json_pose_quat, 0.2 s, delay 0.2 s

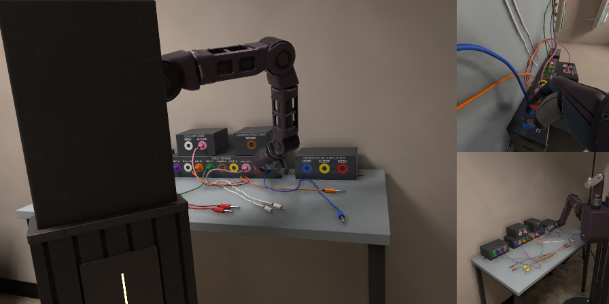R 293 -563 44, 54 -55 -63, 71 70 0, 11, tips 13 23 104, 12 56 105, 5 37 62, -9 34 55, -19 34 48. Base. Camera -804 58 363, 90 -39 -19, -41 -91 -8
{"arm": {"position": [0.293, -0.563, 0.044], "rotation": [0.394, 0.348, 0.834, -0.166], "gripper": 0.011, "thumb": [0.013, 0.023, 0.104], "index": [0.012, 0.056, 0.105], "middle": [0.005, 0.037, 0.062], "ring": [-0.009, 0.034, 0.055], "little": [-0.019, 0.034, 0.048]}, "base": [0.000, 0.000, 0.000]}

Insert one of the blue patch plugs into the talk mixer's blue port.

{"arm": {"position": [0.291, -0.561, 0.044], "rotation": [0.399, 0.347, 0.833, -0.163], "gripper": 0.006, "thumb": [0.013, 0.028, 0.104], "index": [0.013, 0.051, 0.105], "little": [-0.018, 0.032, 0.050]}}
